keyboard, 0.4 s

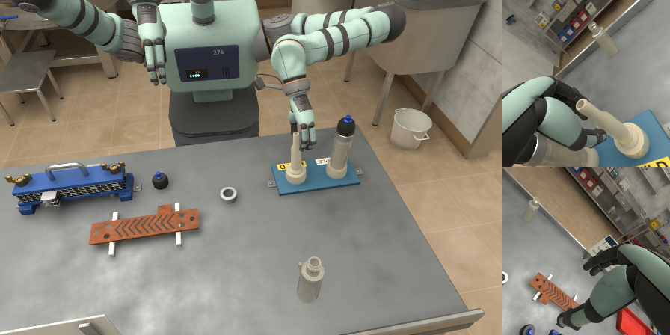R -181 361 616, 0 100 0, 11 0 -99, 66, tips 13 0 105, 18 78 106, 3 80 105. L 108 570 624, 1 100 -7, -41 7 91, 25, tips 13 -19 105, 17 -57 106, 4 -56 105. Base. Camera 711, -1 72 69, 100 1 0

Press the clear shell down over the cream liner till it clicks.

R> d54 f70 w1 x4 thumb 0 1 0 middle 0 -1 0 L> d8 r54 s13 i1 q4 z22 thumb -1 4 0 index 0 -5 0 middle -1 -7 0
